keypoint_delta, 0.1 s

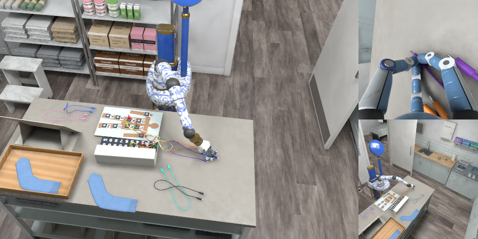R 256 1782 1191, 68 70 -23, -66 71 24, 2, tips 0 -7 143, 10 1 144, -9 0 144. Base. Camera 1796, 1 76 65, 100 -1 0

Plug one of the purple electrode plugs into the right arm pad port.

R501498500509489496487512504t500518489i474490481m527490480 B500500500
